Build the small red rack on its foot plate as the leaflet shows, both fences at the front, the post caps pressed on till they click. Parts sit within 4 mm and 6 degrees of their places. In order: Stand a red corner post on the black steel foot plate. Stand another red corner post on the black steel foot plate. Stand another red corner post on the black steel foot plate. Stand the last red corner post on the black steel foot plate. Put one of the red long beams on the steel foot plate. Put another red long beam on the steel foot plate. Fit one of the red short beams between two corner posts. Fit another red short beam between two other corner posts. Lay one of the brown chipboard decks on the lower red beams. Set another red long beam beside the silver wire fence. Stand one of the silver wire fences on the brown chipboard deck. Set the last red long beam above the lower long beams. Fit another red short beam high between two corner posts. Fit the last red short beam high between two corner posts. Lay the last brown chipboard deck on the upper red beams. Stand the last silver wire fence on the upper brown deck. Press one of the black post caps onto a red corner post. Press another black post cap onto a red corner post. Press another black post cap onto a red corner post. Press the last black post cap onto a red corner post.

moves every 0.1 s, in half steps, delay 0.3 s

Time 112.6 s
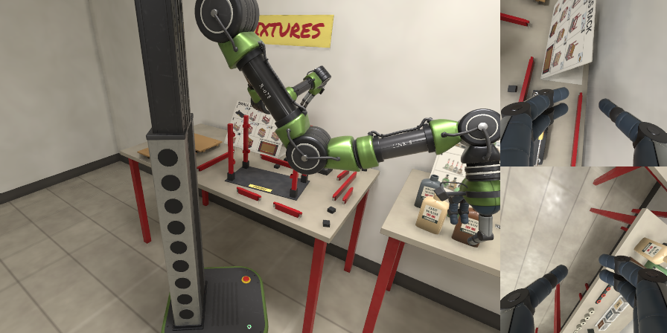C527 R623613384519596521506478597040t500470646i512528646m488528647e537581421 L580610661469584545558479579039t500529645i512473647m488473647e516587577

R497558499e502554499 L497556499e503556501
R497556499e504554499 L497554499e503554501
R497556499e502554499 L498556501e503554501
R498552501e504554499 L498554501e503554501
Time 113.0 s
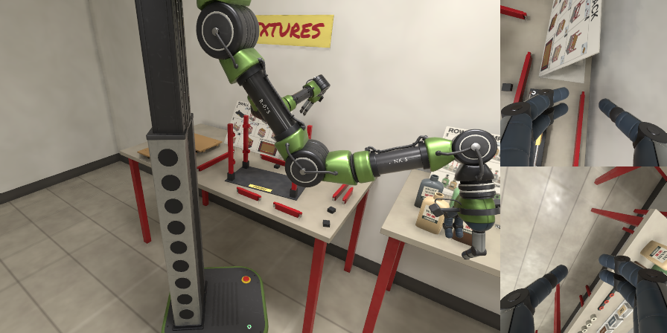C527 R623624384519596521506478597040t500470646i512528646m488528647e536590421 L580620661469584545558479579039t500529645i512473647m488473647e516597577

R498554501e504554499 L498554501e503554501
R498552501e504554499 L498552501e503554501
R498554501e502554499 L497554499e503554501
R498552501e504554499 L497552499e503554501
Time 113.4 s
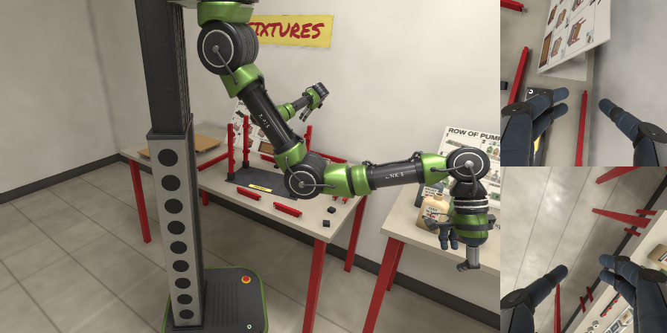C527 R623633384519596521506478597040t500470646i512528646m488528647e536599421 L580630661469584545558479579039t500529645i512473647m488473647e516606577

R497554499e504554499 L497554499e503554501
R497554499e502554499 L498554501e503554501
R497554499e502554499 L498554501e503554501
R498556501e502554499 L498556501e503554501
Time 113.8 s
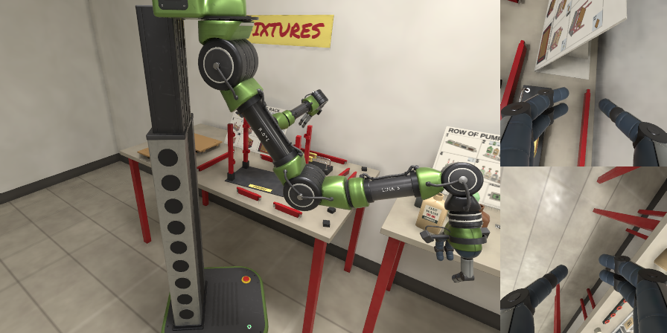C527 R623642384519596521506478597040t500470646i512528646m488528647e537608421 L580638661469584545558479579039t500529645i512473647m488473647e516615576

R498552501e502554499 L498552501e503554501
R498554501e502554499 L497554499e503554501
R498552501e502554499 L497552499e503554501
R498554501e502554499 L497554499e503554501
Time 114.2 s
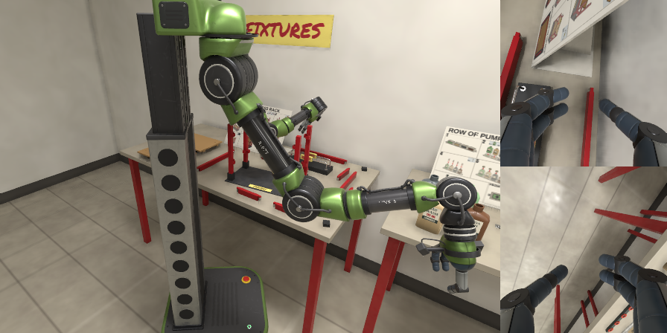C527 R623651384519596521506478597040t500470646i512528646m488528647e537617421 L580647661469584545558479579039t500529645i512473647m488473647e516624577

R497550499e504554499 L498550501e504554501
R497542499e506552498 L498542501e505554503
R497530499e506540498 L498530501e505540503
hold
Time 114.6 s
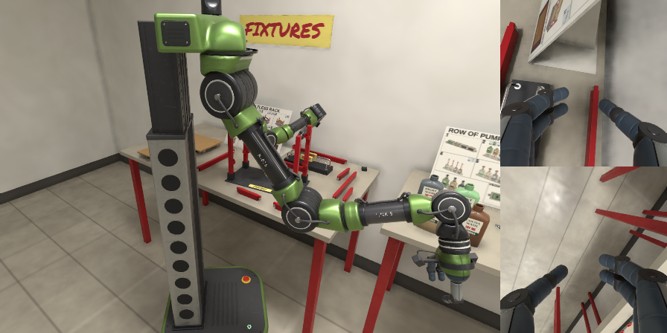C527 R623660384519596521506478597040t500470646i512528646m488528647e537626421 L580656661469584545558479579039t500529645i512473647m488473647e516633577

R498506501
hold
L497502499
hold
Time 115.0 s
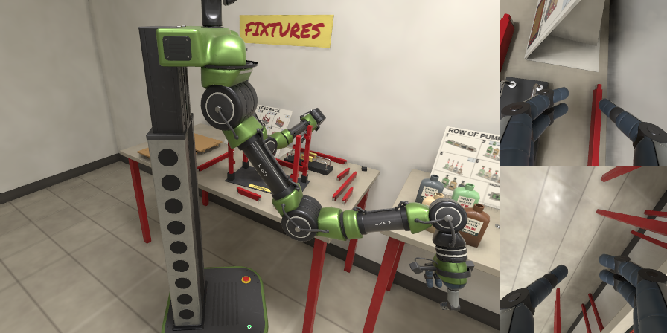C527 R623663384519596521506478597040t500470646i512528646m488528647e537631421 L580660661469584545558479579039t500529645i512473647m488473647e517638577

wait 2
L521502499491502492500
L546506499484506482500
L578508500473510471500
L598512497466512461500
